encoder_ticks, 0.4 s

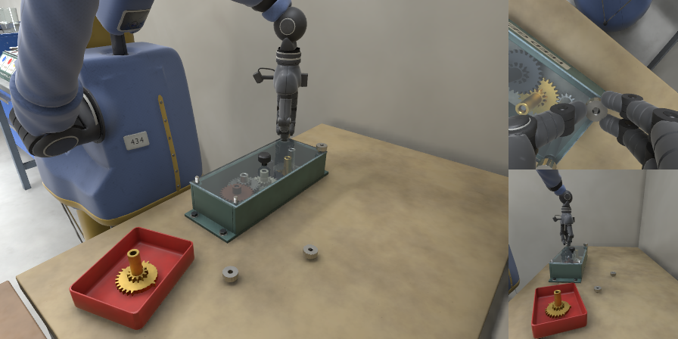R joints 139 3 -98 113 -63 42 83, 480 204 923, 0 0 -100, -56 83 0, 15, tips 0 -19 176, 15 18 177, -15 19 178. Torso joints 353. Base. Camera 1000 -501 1283, -58 65 -48, 74 67 0
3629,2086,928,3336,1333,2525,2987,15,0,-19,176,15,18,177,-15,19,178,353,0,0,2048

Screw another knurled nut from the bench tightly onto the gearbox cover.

3602,2087,958,3334,1289,2514,3262,0,0,4,165,15,0,170,-15,1,170,354,0,0,2048
